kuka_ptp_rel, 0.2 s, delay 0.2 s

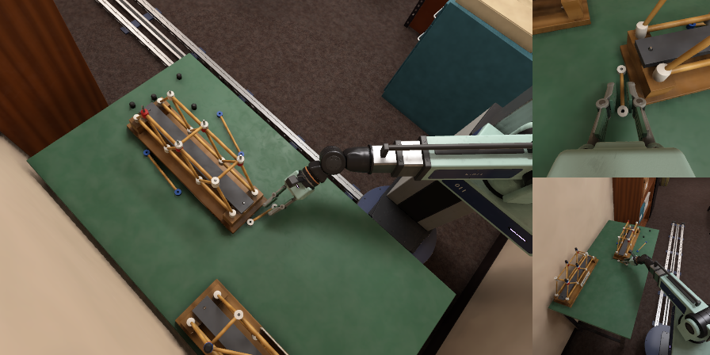R joints 49 77 44 44 49 -39 116, 585 -442 46, 80 -19 -57, -22 -97 0, 17. Torso joints 627. Base. Camera 899 -334 1012, -35 -17 -92, -68 72 12

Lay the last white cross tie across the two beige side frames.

PTP_REL {A1 -0.01, A2 -0.51, A3 0.6, A4 0.6, A5 0.52, A6 0.33, A7 -0.66}
